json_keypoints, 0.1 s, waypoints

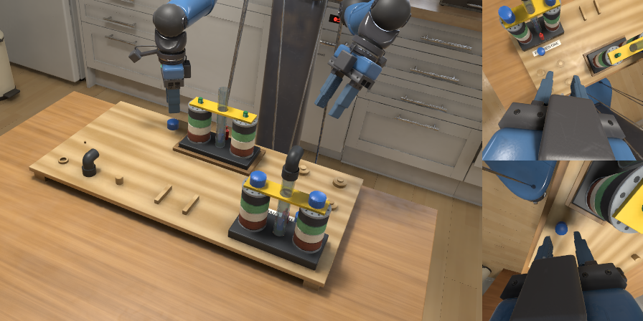R 386 -160 111, -2 2 -100, 80 60 0, 44. L 430 246 252, 41 -28 -87, -57 -82 0, 37. Base. Camera 1306 383 741, -75 -27 -60, -40 91 8
{"right": {"points": [388.0, -162.2, 231.2, 360.1, -179.0, 111.4, 411.2, -140.9, 111.1]}, "left": {"points": [380.4, 280.2, 355.6, 413.2, 222.8, 251.5, 445.9, 269.7, 251.6]}, "base": [0.0, 0.0, 0.000]}

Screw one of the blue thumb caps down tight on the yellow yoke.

{"right": {"points": [383.8, -162.9, 209.2, 358.8, -183.2, 89.2, 407.8, -142.3, 89.1]}, "left": {"points": [380.2, 280.3, 355.6, 413.1, 222.8, 251.5, 445.8, 269.7, 251.6]}, "base": [0.0, -0.2, -0.001]}
